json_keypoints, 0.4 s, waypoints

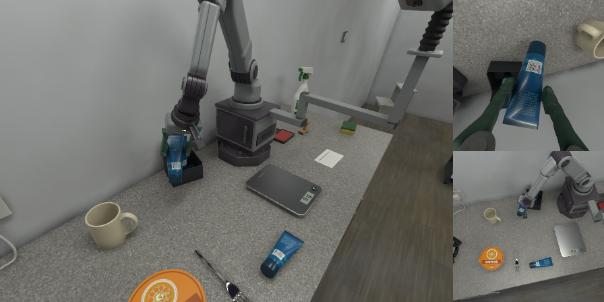R 362 20 186, 4 -39 -92, 86 -45 23, 49. Camera 682 477 539, -64 -54 -54, -65 76 2
{"arm": {"points": [356.7, 67.1, 296.6, 332.1, 36.0, 178.2, 391.6, 5.0, 194.0]}}

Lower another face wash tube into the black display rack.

{"arm": {"points": [332.9, 81.0, 271.9, 302.9, 2.1, 181.7, 360.5, -7.2, 189.9]}}
